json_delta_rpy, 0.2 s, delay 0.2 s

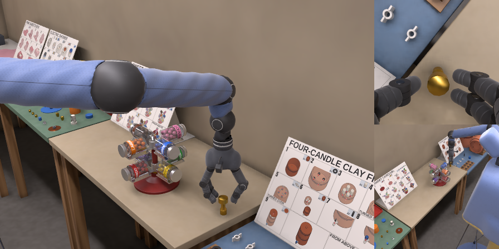R 784 -578 68, -1 -1 -100, -61 79 0, 42, tips 0 -33 176, 15 31 178, -15 31 178. Base. Camera -6 -1582 899, 50 76 -41, 82 -57 -5

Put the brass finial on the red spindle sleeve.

{"arm": {"position": {"x": 0.7, "y": 0.1, "z": 0.0}, "grip": 0.27, "thumb": {"thumb_x": 0.0, "thumb_y": 2.1, "thumb_z": -0.1}, "index": {"index_x": 0.0, "index_y": -2.2, "index_z": -0.1}, "middle": {"middle_x": 0.0, "middle_y": -2.2, "middle_z": 0.0}}}
